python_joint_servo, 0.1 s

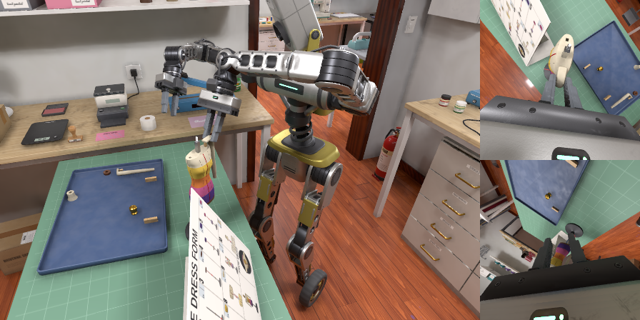R joints 76 96 -61 127 -77 60 115, 396 -303 291, 52 39 -76, -83 1 -56, 32. L joints 121 9 -100 97 90 -86 -84, 462 -12 328, 49 9 -86, 18 -98 0, 17. Torso joints 466. Base. Camera 948 556 751, -60 -57 -56, -68 73 0
right.servo_j([1.326, 1.674, -1.073, 2.220, -1.339, 1.050, 2.011])
right.gripper.move(0.032)
left.servo_j([2.119, 0.164, -1.739, 1.685, 1.575, -1.495, -1.466])
left.gripper.move(0.017)
torso.move(0.466)
base.move(0.000, 0.000, 0.000)

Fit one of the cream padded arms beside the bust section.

left.servo_j([2.115, 0.164, -1.742, 1.689, 1.571, -1.493, -1.461])
left.gripper.move(0.011)
